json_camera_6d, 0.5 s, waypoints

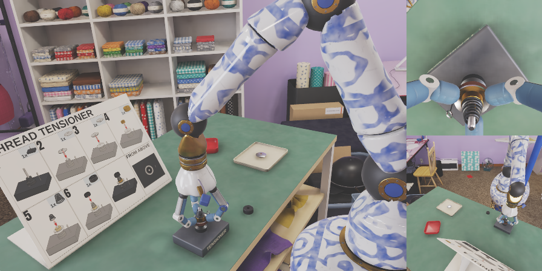R -8 197 796, 8 90 42, -96 -4 28, 28, tips 0 -24 132, 18 10 132, -19 11 132. Base. Camera 565, -7 -91 -42
{"arm": {"position": [-0.008, 0.197, 0.796], "rotation": [-0.273, 0.424, -0.863, -0.958, -0.043, 0.282], "gripper": 0.028, "thumb": [0.000, -0.024, 0.132], "index": [0.018, 0.010, 0.132], "middle": [-0.019, 0.011, 0.132]}, "base": [0.000, 0.000, 0.000]}

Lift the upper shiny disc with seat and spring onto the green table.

{"arm": {"position": [-0.011, 0.160, 0.779], "rotation": [-0.273, 0.424, -0.863, -0.958, -0.042, 0.282], "gripper": 0.025, "thumb": [0.000, -0.023, 0.131], "index": [0.017, 0.010, 0.132], "middle": [-0.016, 0.009, 0.131]}, "base": [0.000, 0.000, 0.000]}
